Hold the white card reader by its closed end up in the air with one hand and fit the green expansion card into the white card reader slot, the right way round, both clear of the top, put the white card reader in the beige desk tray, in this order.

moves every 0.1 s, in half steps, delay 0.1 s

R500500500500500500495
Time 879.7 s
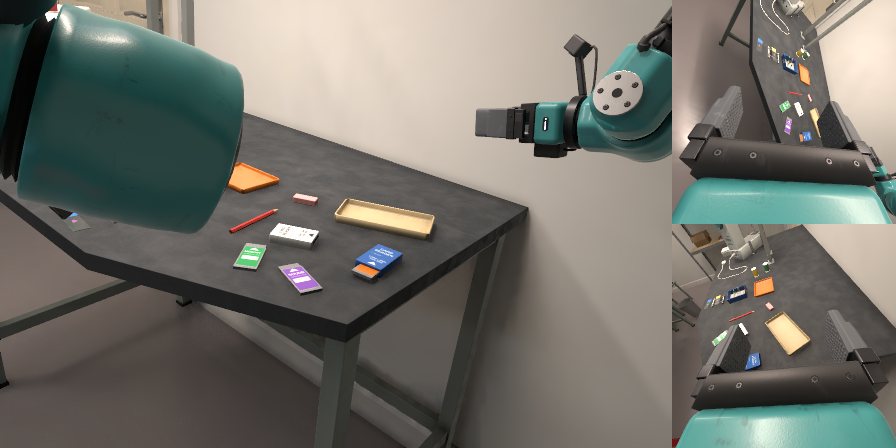C525 R566541445432522570573506568094 L460531350458531585564443552094

R492502497500502500500
R480506493497506499491
R459510488495512498500
R435514482492516497494
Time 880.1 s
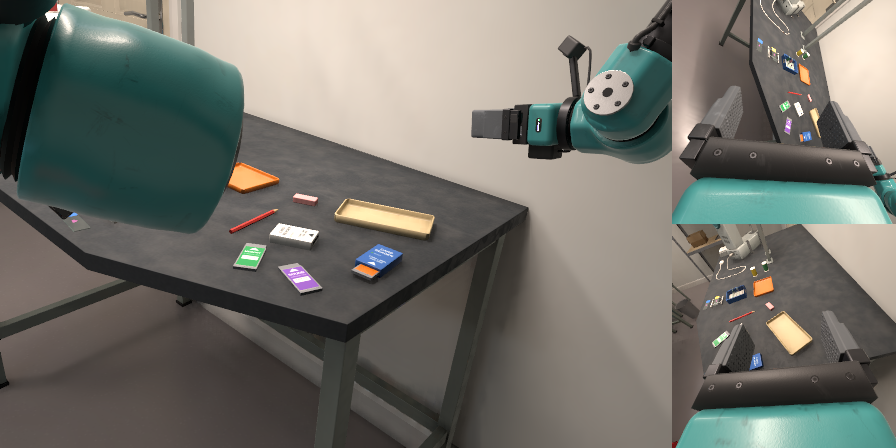C525 R563542444435523572575506566084 L460531350458531585564444552094

R418520478490522495500
R409522476489524494495
R405524471489526494500
R404524469487526494494
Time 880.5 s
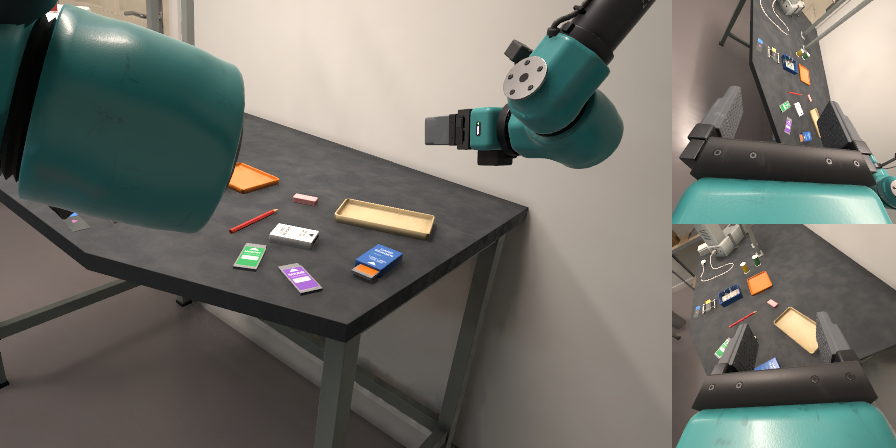C525 R545546440448531580585507552073 L460531350458531585564444552094

R402524470487526494500
R406524473489526494495
R405524471489524494500
R405524471487524494497
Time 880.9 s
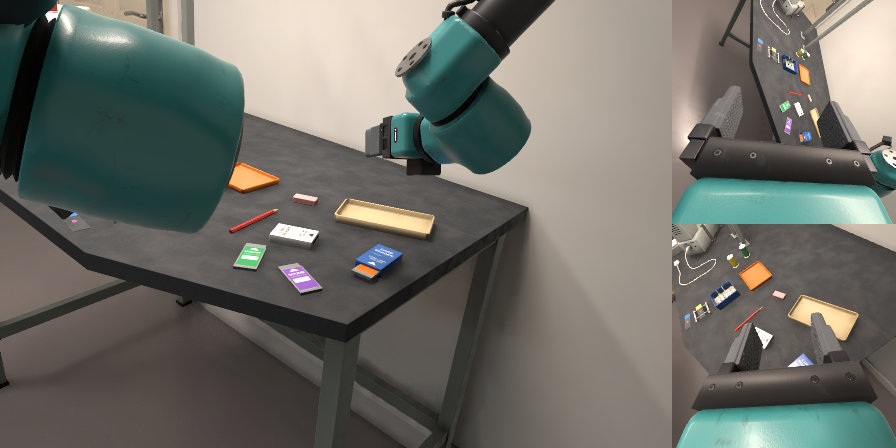C525 R524552433467540586594507533062 L460531350458531585564444552094

R407526470488526496500
R405530471490526495500
R407534470489524494500
R410538473489524494500
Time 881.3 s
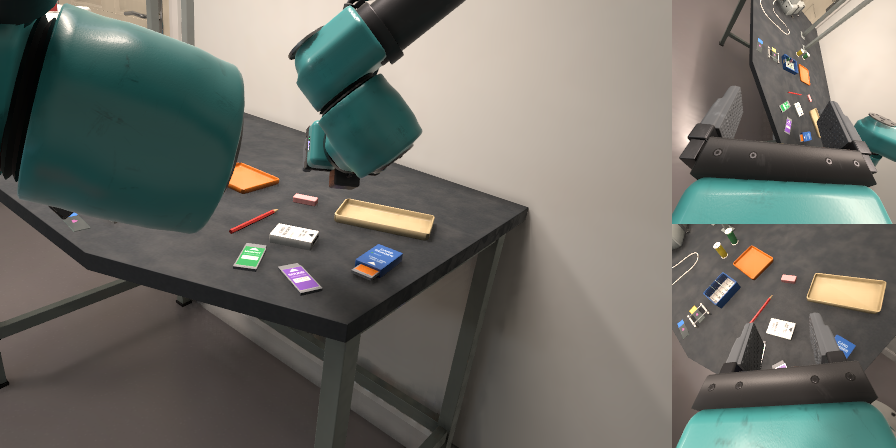C525 R503558427486548587599505513059 L460531350458531585564444552094

R410546473490524495500
R414552473490522495500
R427560477490518497500
R444568483493514498500
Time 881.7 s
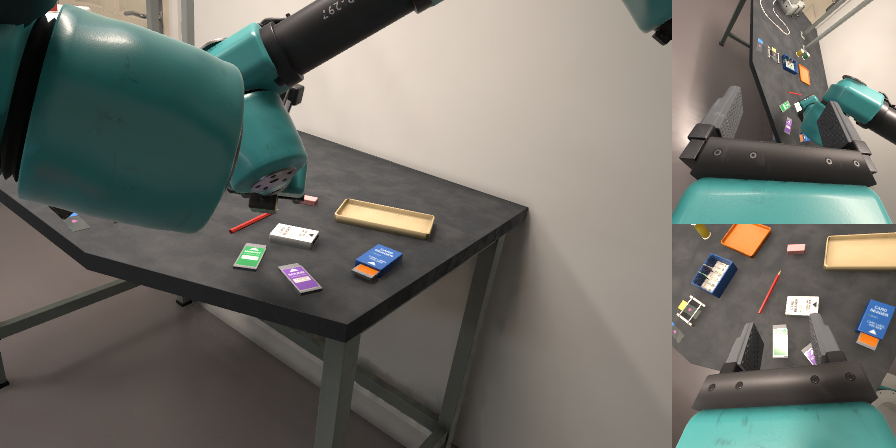C525 R484568421504555583600501495059 L460531350458531585564444552094

R466562490497508499500
R483548496499504498500
R496524500
R501510502
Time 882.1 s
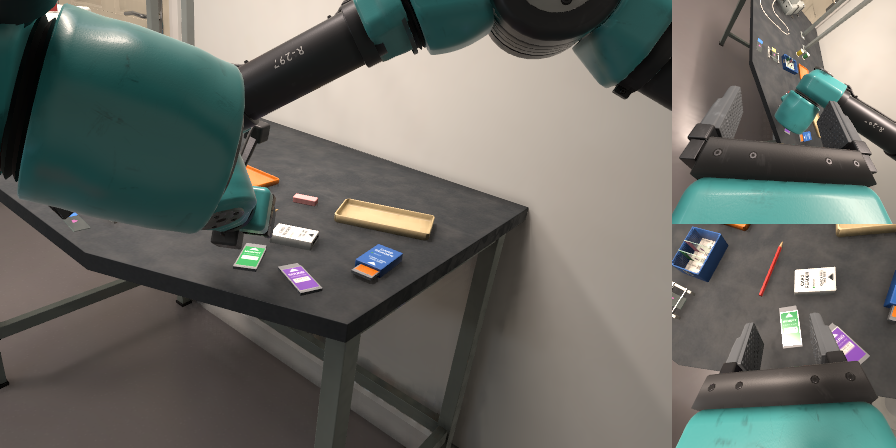C525 R478580419509557581599499489059 L460531350458531585564443552094

hold
R500500500
hold
hold
R503510501
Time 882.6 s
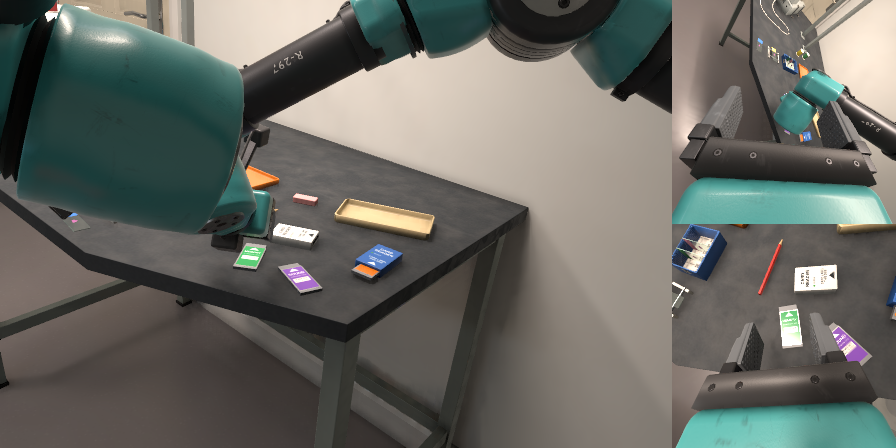C525 R478580419509557582599500489059 L460531350458531585564443552094

R503522501
R504536500500502500500
R504542500500502500488
R503542501
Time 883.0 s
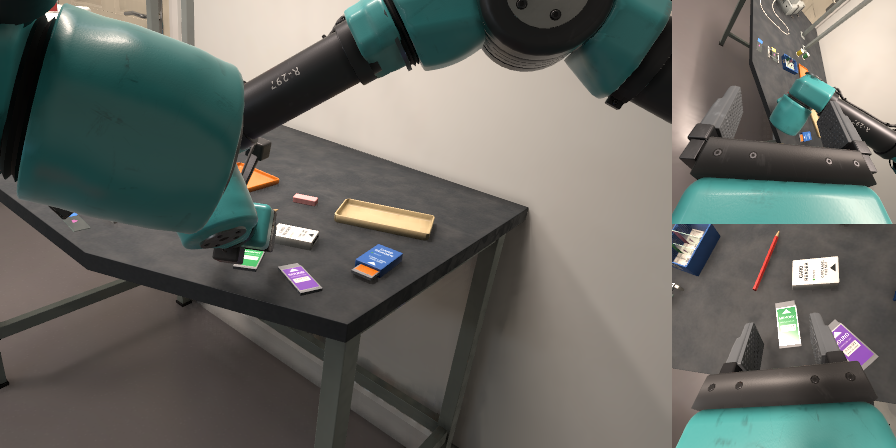C525 R479586419510557581599500488059 L460531350458531585564443552094

R500532500
R500522500
R500512500
R500508500
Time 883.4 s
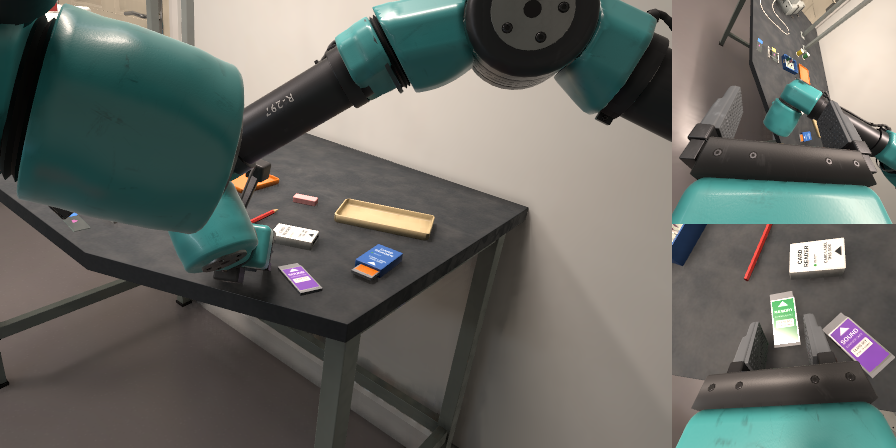C525 R479592419510557581599500488047 L460531350458531585564443552094

hold
hold
R500500500500500500476
hold
hold
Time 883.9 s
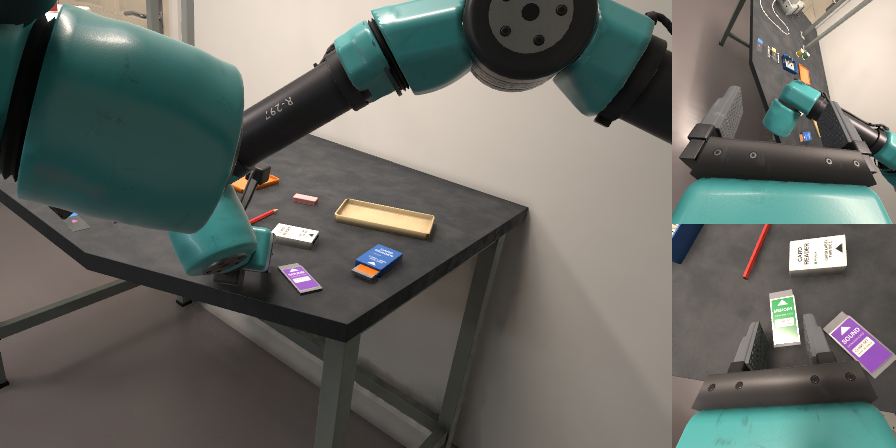C525 R479593419510557581599500488042 L460531350458531585564443552094

hold
hold
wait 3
R502486499
R502468499
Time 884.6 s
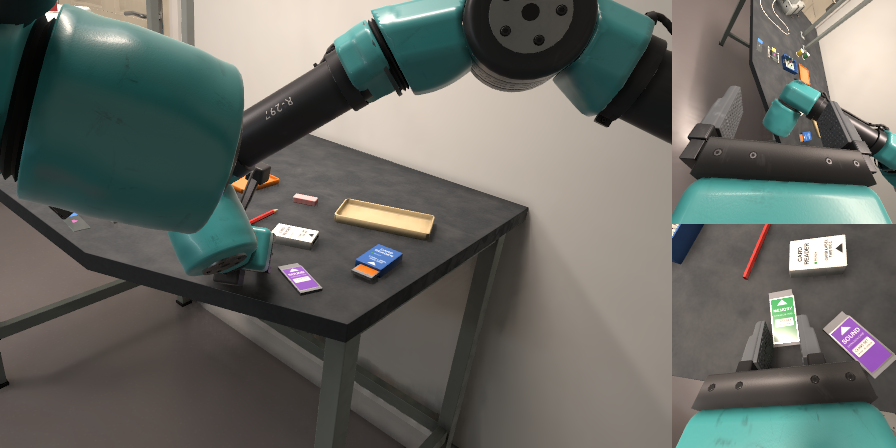C525 R479593419510557581599500488033 L460531350458531585564443552094

R505446502497494497500
R513432506493488494500
R524440508490480491500
R534460510487472488500 L501500502500500500497
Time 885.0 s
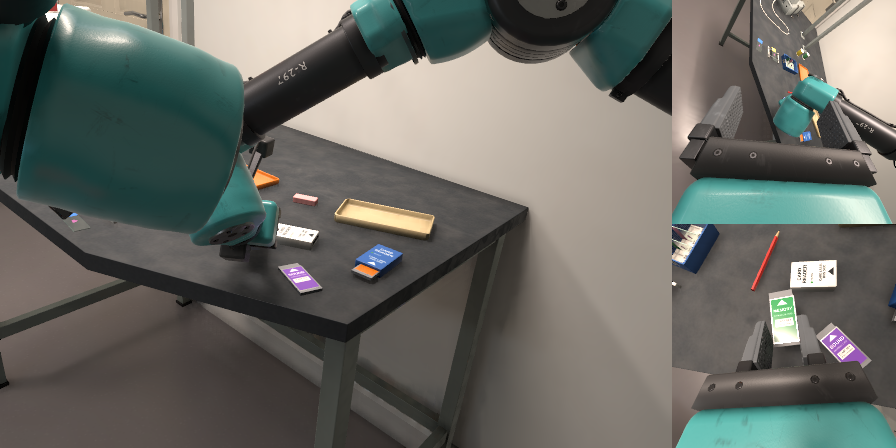C525 R480582420507559580600497493033 L460531350458531585564443552094

R540476514486468486500 L503506514497500497500
R540486514485468484500 L507512529491500493494
R540494514484468487500 L513520549486502491500
R542496514483466489500 L519526566480502486496
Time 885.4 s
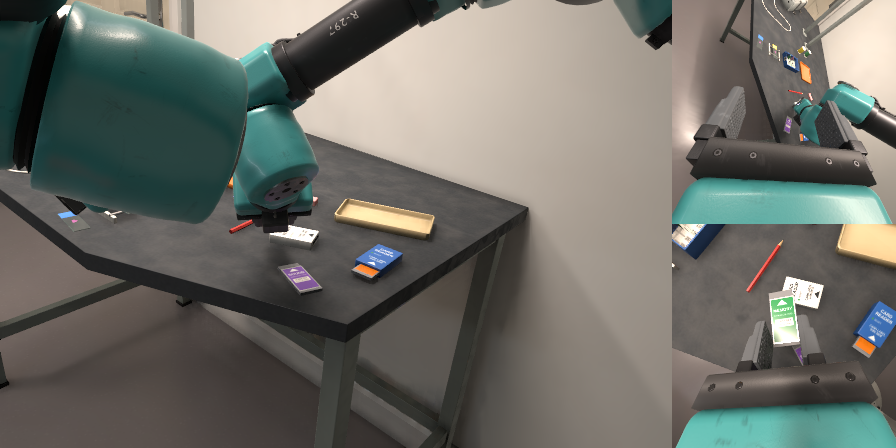C525 R488576422496567574598488516033 L461532353459534584563444554087

R544498515484464491500 L521532582474500484500
R546496514486464492500 L524534589470500484497
R547496516487464494500 L526536593468500485500
R549496515485466495500 L525536591468498485496
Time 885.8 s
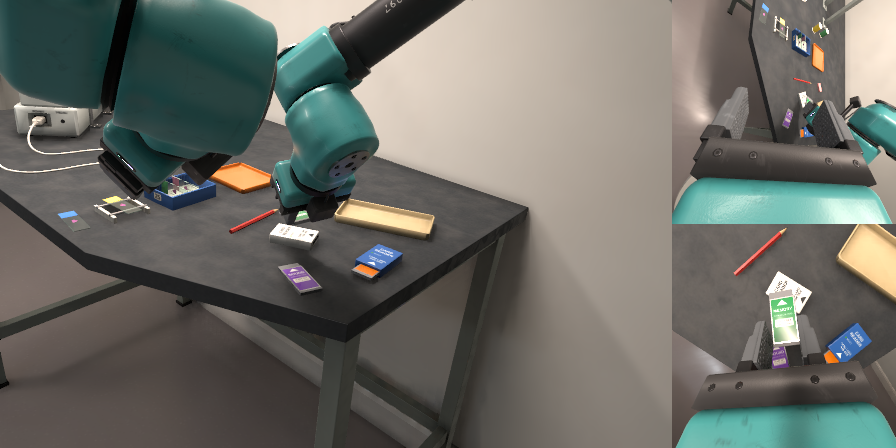C525 R498575425483576563589484543033 L465539370464554577557448563080

R550496517486464497500 L525536591468498485500
R551496516487464501500 L524534589468496485497
R554494518488464503500 L525536591468494485500
R556494517489462504500 L525536591467494487496
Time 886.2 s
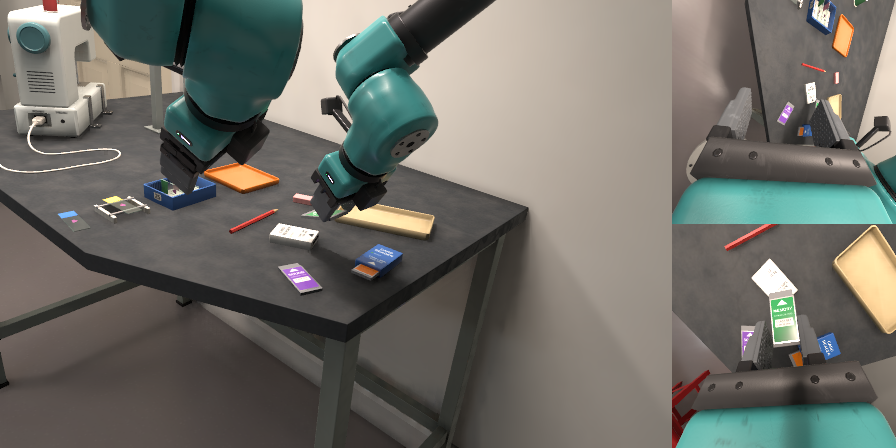C525 R509575428469582549574488567033 L471547390471574560551458576073

R556494517490462508500 L524536589469494486500
R559492520492464512500 L525538591469492486500
R559492520494464513500 L523540587470490488500
R559492520497466514500 L524538583472490488500
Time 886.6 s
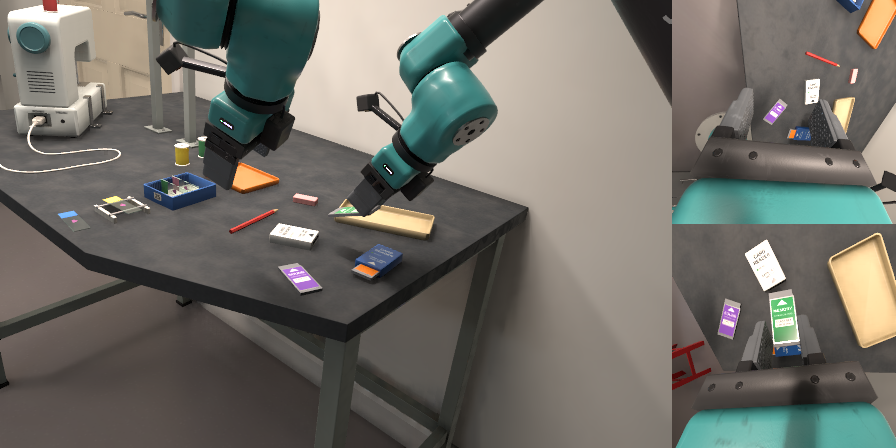C525 R521573432453582532552497585033 L476555409477589539543473586069

R547494516498474511500 L518532564479492489500
R531498509498484507500 L512522541487494494500
R526498505498488507500 L508520531490494497500
R523496510501488508500 L510518531492496497500
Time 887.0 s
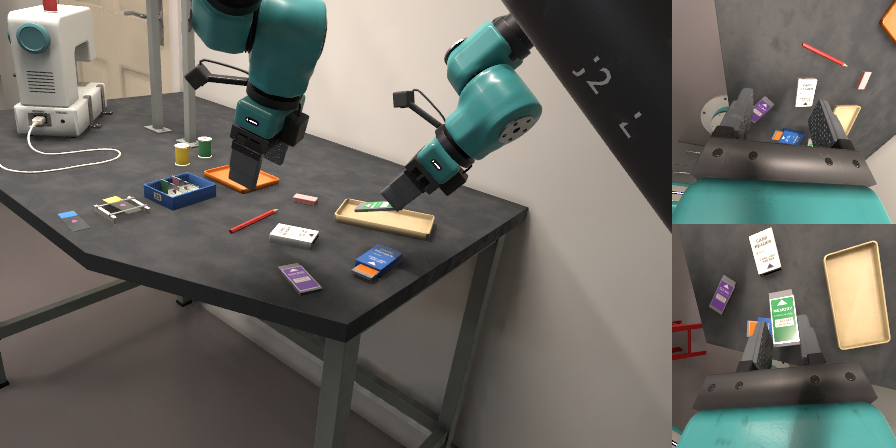C525 R531572435441578520535502594033 L480562423482596522536486592069

R523496510501488508500 L508520531491496495500
R535496512503484514500 L510532541488494492500
R552492518504478522500 L517550560484490491500
R558490522505476524500 L518564564484490491500
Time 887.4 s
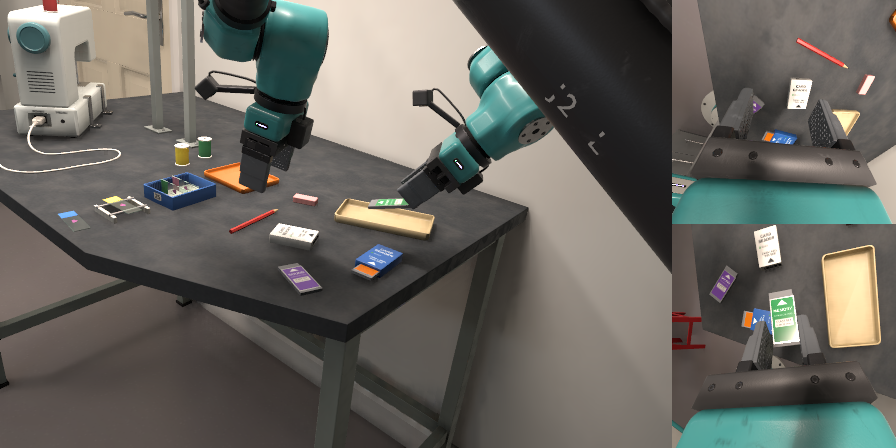C525 R537571437434574514524504597033 L482567431485598514531492595069

R554490518506478521500 L514570548486492492500
R544494515507484519500 L507560529492494497500
R537494513507488517500 L503544514497498499500
R523496508504492511500 L500524504
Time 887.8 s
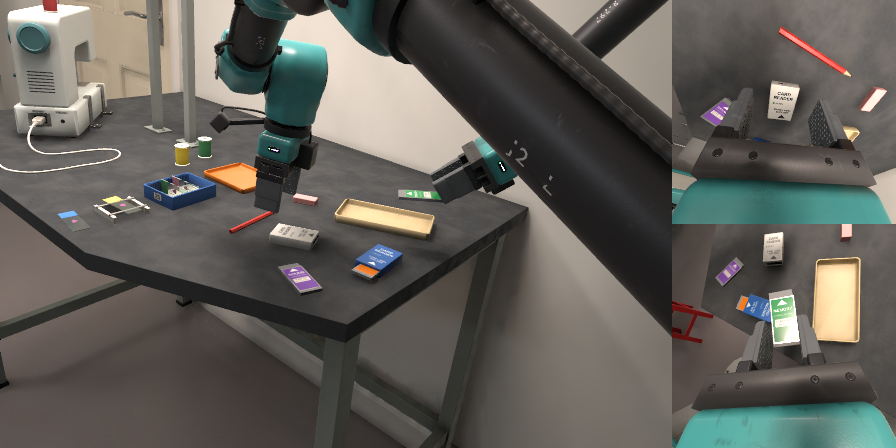C525 R549569441421562506508502600033 L485581442490599503525500597069

R510498503 L500510500
hold
hold
L500502500
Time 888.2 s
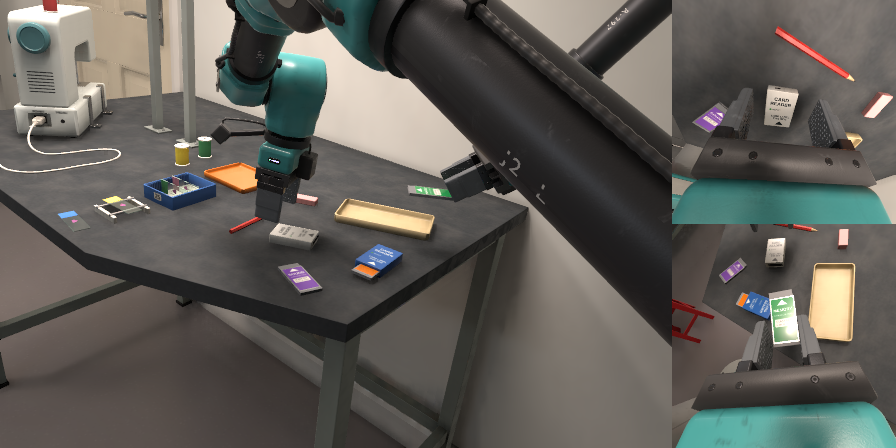C525 R552568442418557504505500600033 L485584442490599503525500597069

L498508501
L498518501500498500500
L498532501
L498540501500500500488
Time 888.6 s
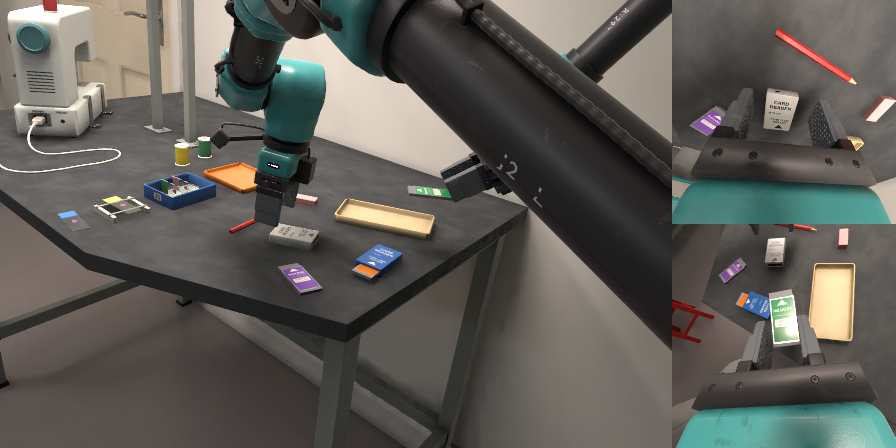C525 R552568442418558504505500600033 L485587442490599503524500597069

L498538501
L498530501
L500520500
L500512500
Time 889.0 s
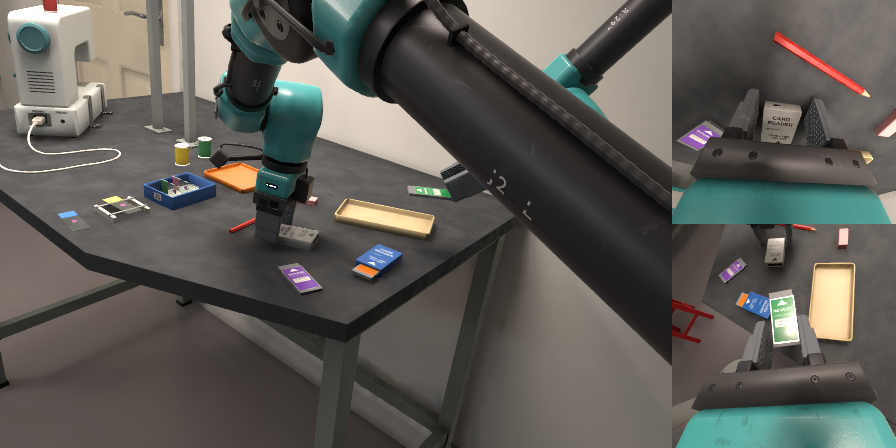C525 R552568442418558504505500600033 L485594442490599503525500597057

hold
hold
L500500500500500500476
hold
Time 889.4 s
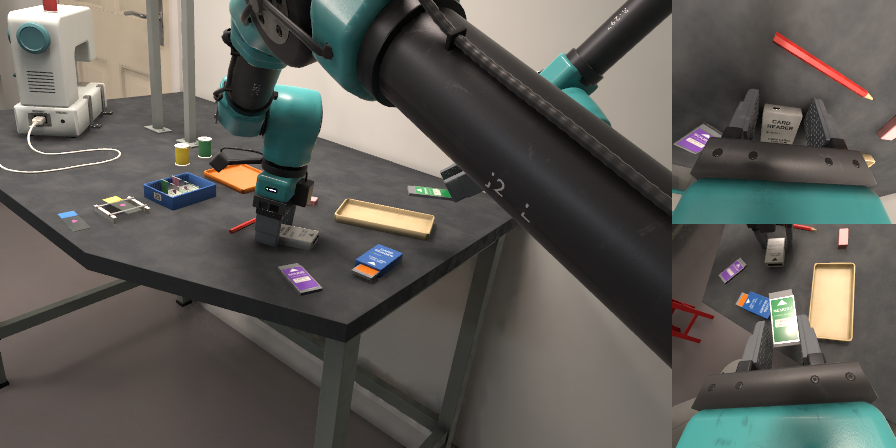C525 R552568442418558504505500600033 L485595442490599503525500597057

hold
hold
hold
hold
L499488498
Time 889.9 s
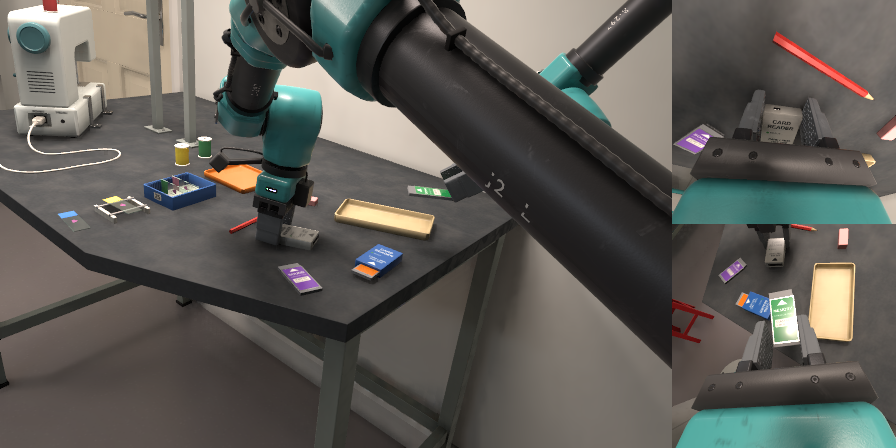C525 R552568442418558504505500600033 L485595442490599503525500597044

L500472500
L504450500
L511436500500498500500
L530432499500492500500
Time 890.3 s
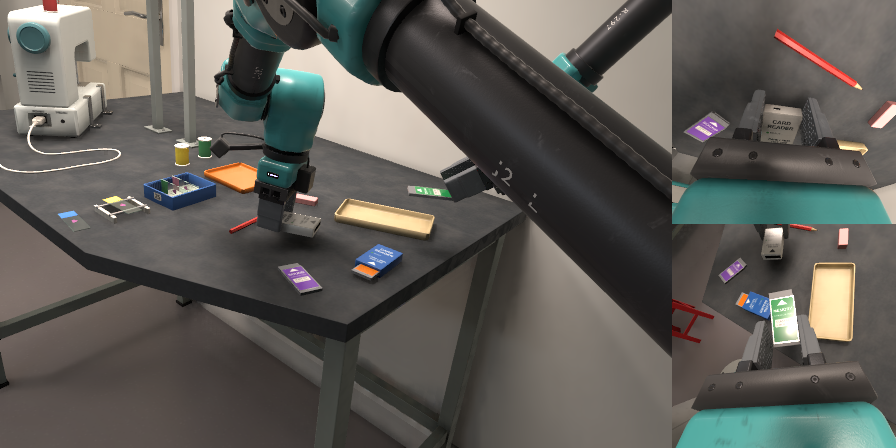C525 R552568442418558504505500600033 L485588442490599503524500597044

L552436501500488500500
L575452499500484500500
L589464497500480500500
L582476500500482500500
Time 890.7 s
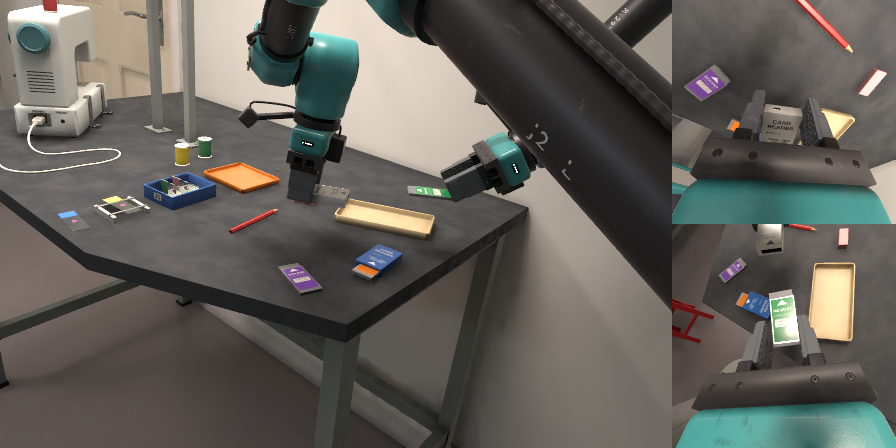C525 R552568442418558504505500600033 L498575442489599502514499599044

L566484500499486498500
L547490499499492498500
L532496498500496500500
L522500500
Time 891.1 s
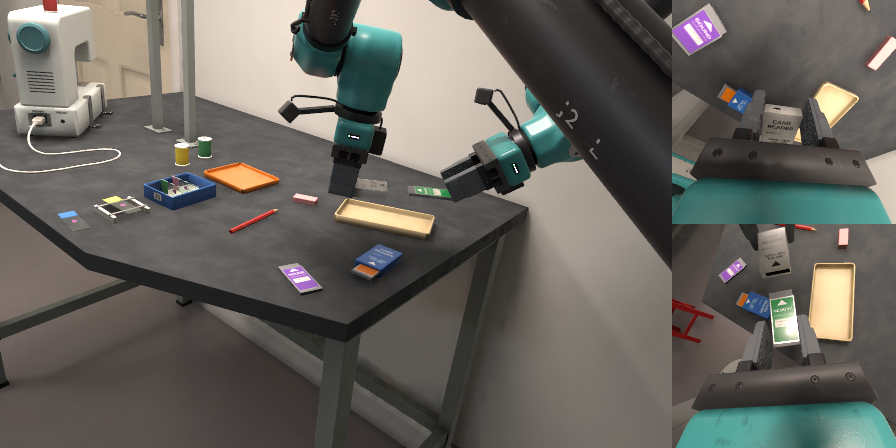C525 R552568442418558504505500600033 L511572442489599501505500600044

L519500499
L516500498
L514500499
hold
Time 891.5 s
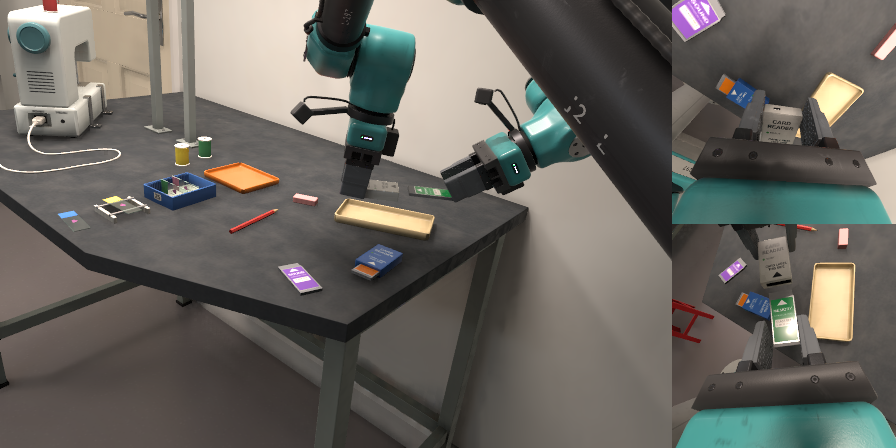C525 R552568442418558504505500600033 L515572441489599501505500600044

L503500501
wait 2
R497502499
R495504498501502497500
R493502498
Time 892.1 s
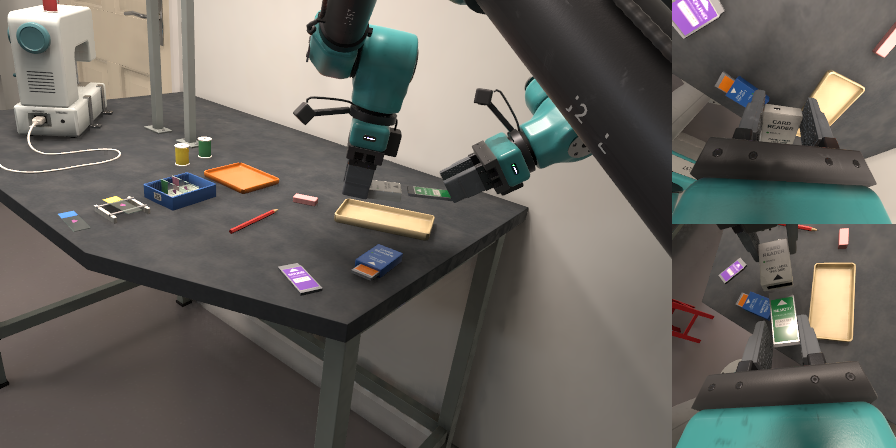C525 R551569442419558504505500600033 L516572441489599501505500600044

R491500499
R492500501
R494500500
hold
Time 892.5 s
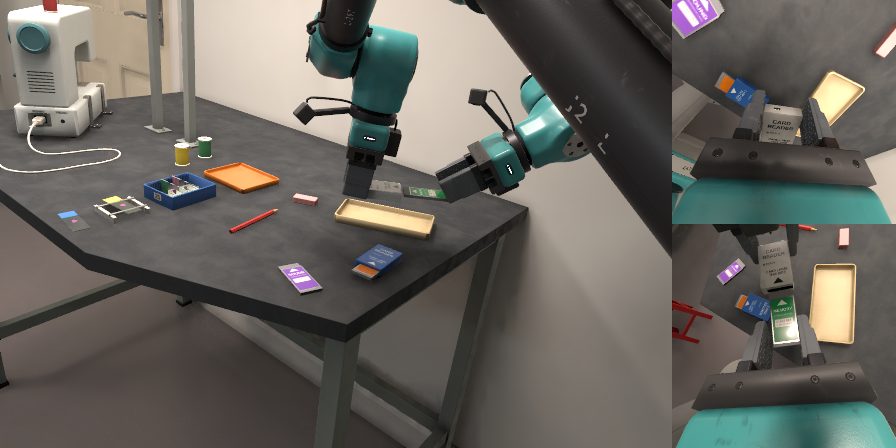C525 R550569442419559505506500600033 L516572441489599501505500600044

hold
hold
R496500500
R493500498499500498500
R489498500
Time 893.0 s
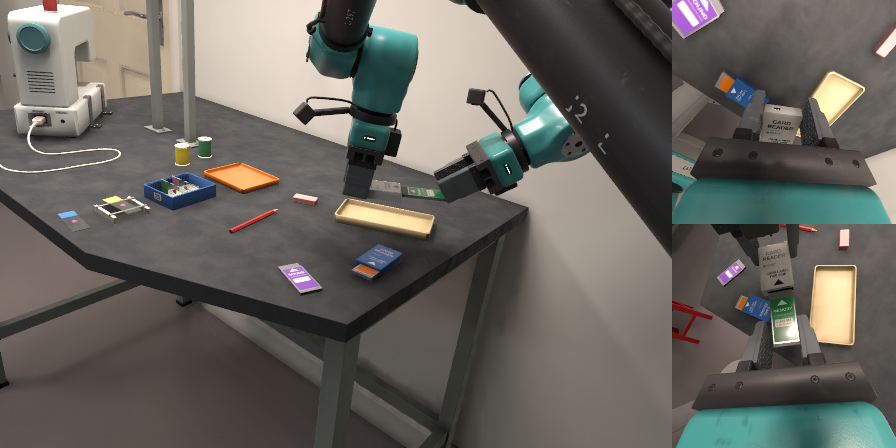C525 R549569442419559505506500600033 L516572441489599501505500600044

R484498502
R473500502
R463500499
R458500502
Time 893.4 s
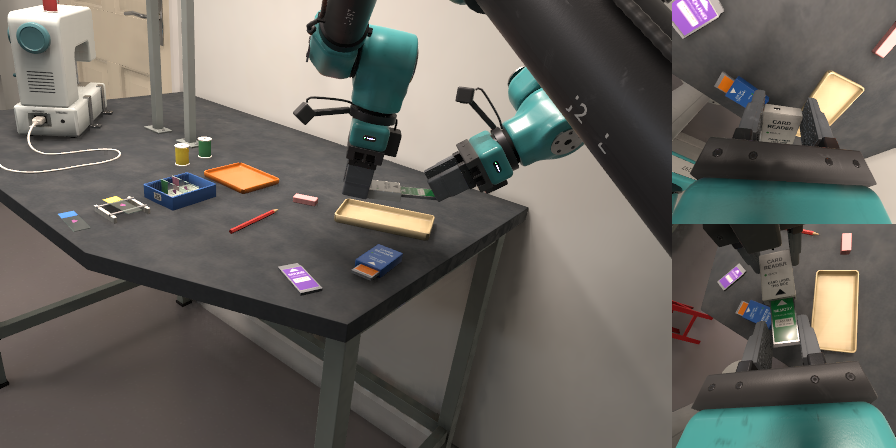C525 R544569442420559504506500600033 L516572441489599501505499600044

R458498503
R462498502
R467498502
R473500502
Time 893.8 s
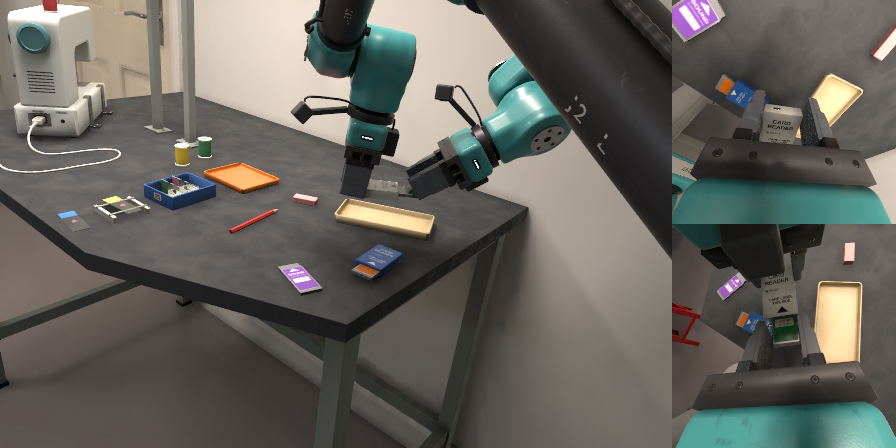C525 R538569442420560505506500600033 L515572441488599501505499600044

R477500501
R484498502
hold
R498498501
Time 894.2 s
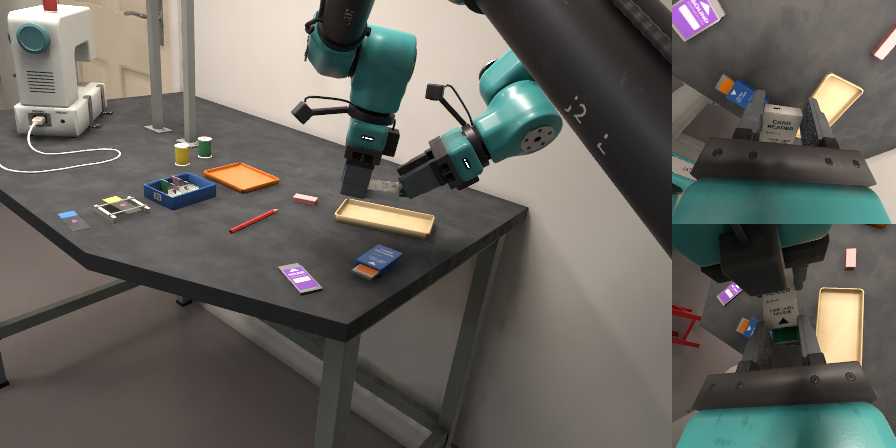C525 R535569442420560505506500600033 L515572441488599501505499600044

R504500500
R509500501
R509500501
hold
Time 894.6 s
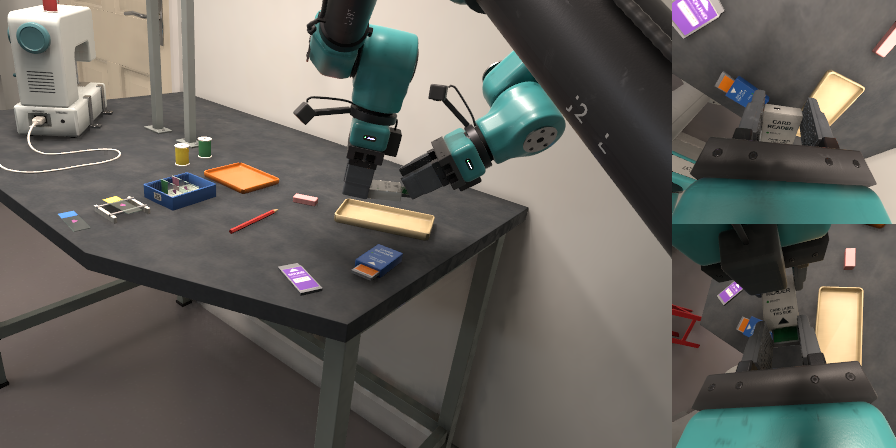C525 R536569442420559505506500600033 L516572441489599501505500600044

hold
R503498501500500500517
hold
R502500499
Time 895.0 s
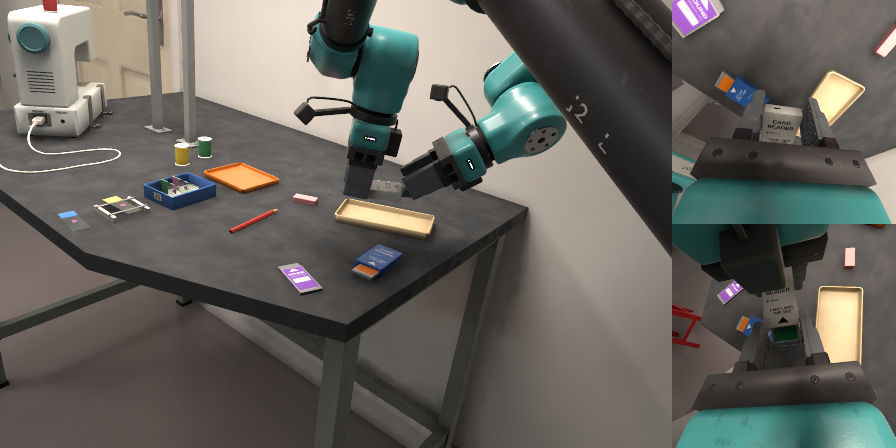C525 R536569442420559505506500600043 L516572441489599501505500600044

hold
R502500499
R513496499
R525492499 L498500501
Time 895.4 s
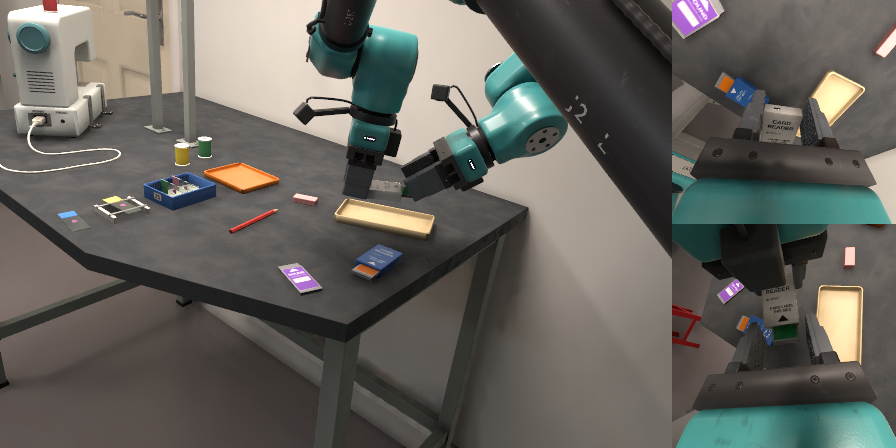C525 R537569442420559505506500600050 L516572441489599501505500600044

R550486496 L492500507500502500500
R571482494 L486500518500504500500
R586472488 L499502546500512500500
R586466479 L516506573500518500500
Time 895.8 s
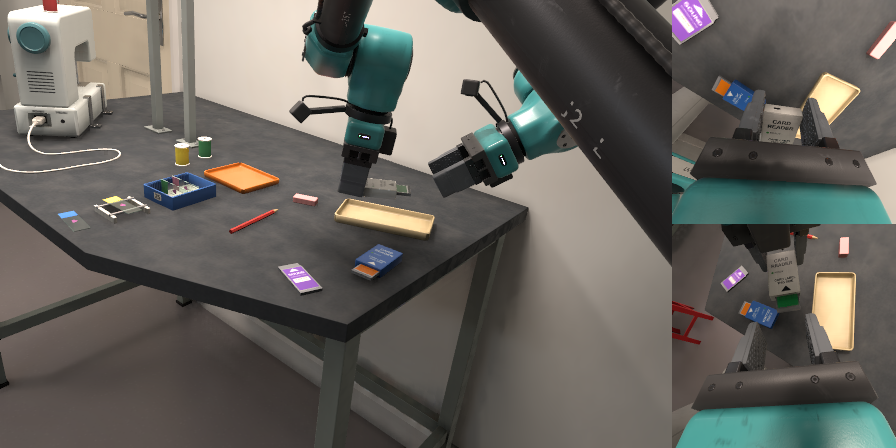C525 R549565441419559505506500600050 L514572445489599501507500600044

R583464476 L529514590502522499500
R572468476499500498500 L527522592502524499500
R553476481 L523542575502520499500
R532486489 L519560553502512499500
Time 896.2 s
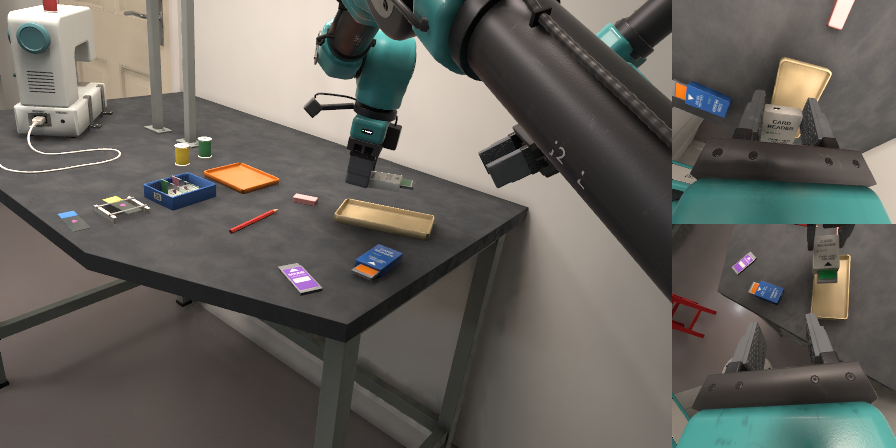C525 R566558436420559505506500600050 L519576463490599503524499597044

R513494495 L509554529501506502500
R504498499 L503538512
L499518503
hold
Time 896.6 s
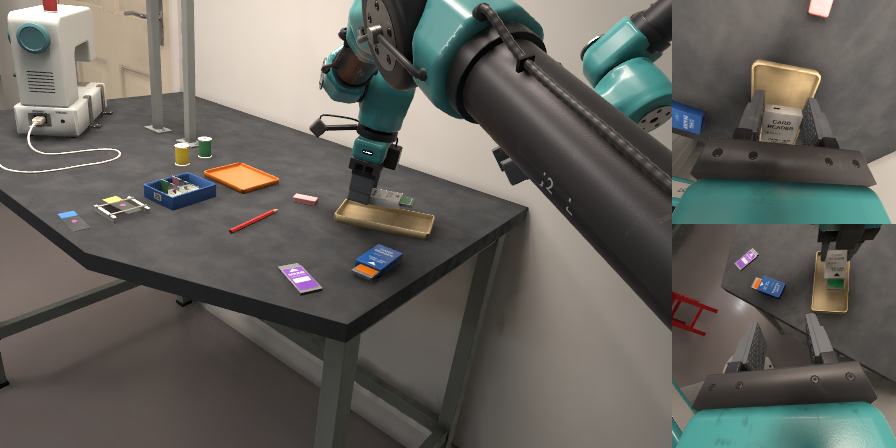C525 R569556435420560505506500600050 L521586469490599504528499596044

hold
R500500500
hold
L502508499
L502518499
L500528500
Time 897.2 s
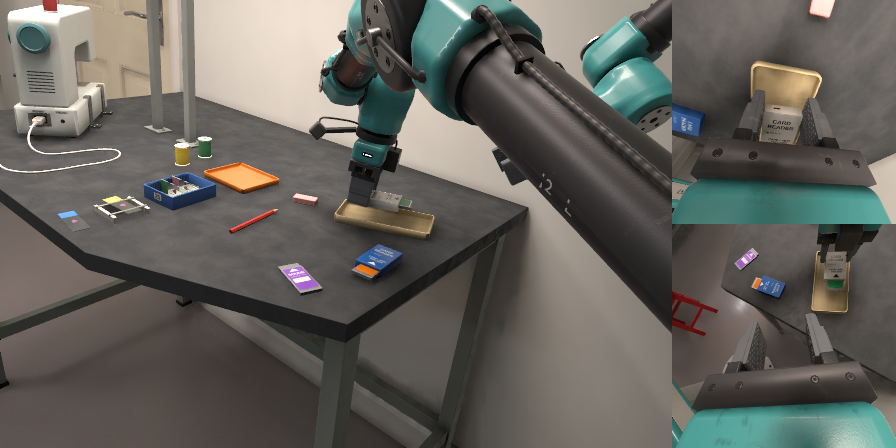C525 R569556435420560505506500600050 L521587468490599504528499596044

L500532500
L500528500
L500518500
L500508500
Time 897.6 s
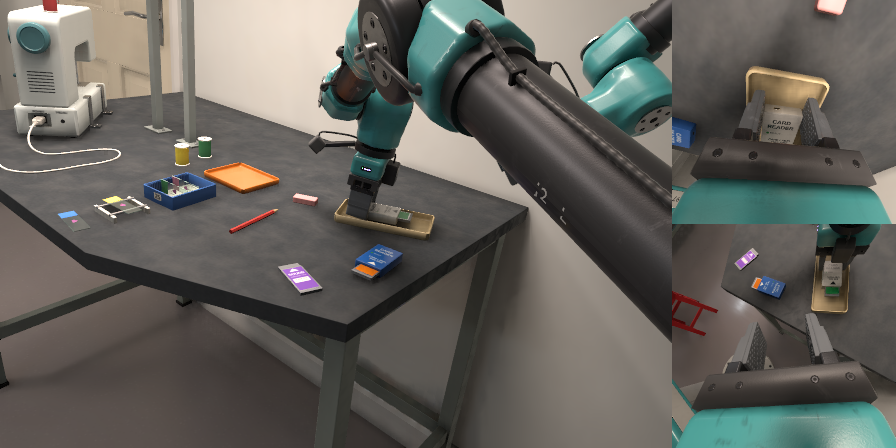C525 R569556435420560505506500600050 L521593468490599504528499596044

hold
hold
L500500500501500497510
L500500500501500497505
L500500500500500500500
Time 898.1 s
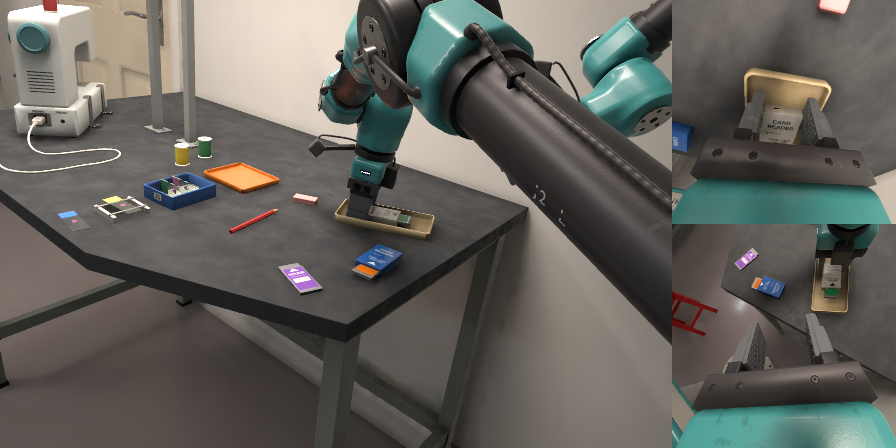C525 R569556435420560505506500600050 L521594468490599504528499596046

L500500500
L500494500
L500484500
L500466500
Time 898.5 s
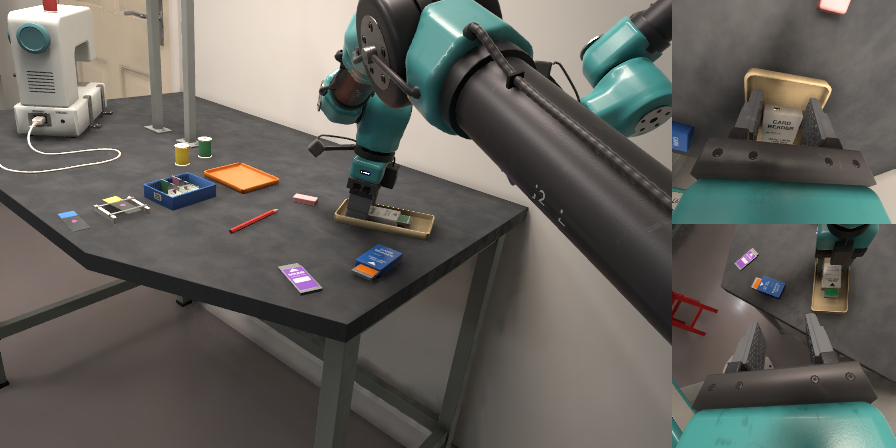C525 R568556435420560505506500600050 L521594468490599504528499596049

L501448497
L508432493500500500520
L514418486
L517418483
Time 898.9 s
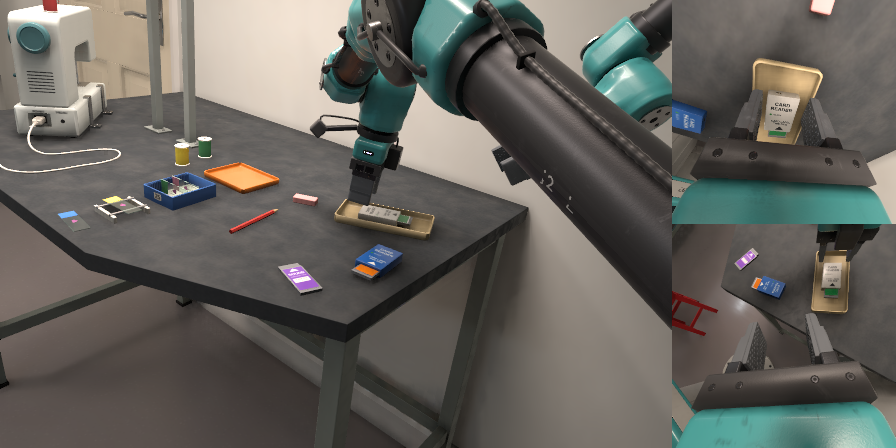C525 R568556435420560505506500600050 L522583468490599504528499596053

L518424480
L517440483
L511460489
L504480494
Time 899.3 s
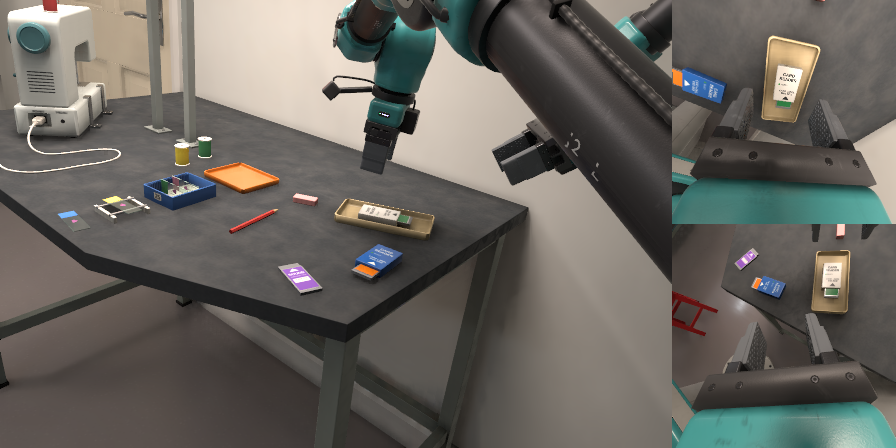C525 R569556435420560505506500600050 L526567464490599504528499596069

hold
L500498500
hold
hold
